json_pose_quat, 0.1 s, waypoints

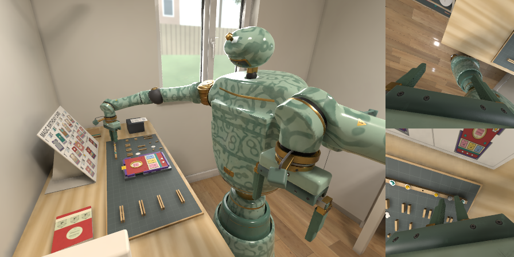R 470 -666 45, 0 0 -100, 33 -94 0, 23. L 336 319 250, -1 0 -100, -1 -100 0, 110. Base. Camera 651 453 555, -52 -76 -39, -83 56 1
{"right": {"position": [0.470, -0.666, 0.045], "rotation": [0.001, -0.986, -0.168, -0.003], "gripper": 0.023}, "left": {"position": [0.336, 0.319, 0.250], "rotation": [0.002, 1.000, -0.004, -0.005], "gripper": 0.110}, "base": [0.000, 0.000, 0.000]}

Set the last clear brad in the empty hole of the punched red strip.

{"right": {"position": [0.471, -0.666, 0.033], "rotation": [0.004, -0.986, -0.170, -0.002]}, "left": {"rotation": [0.000, 1.000, 0.000, 0.000]}}
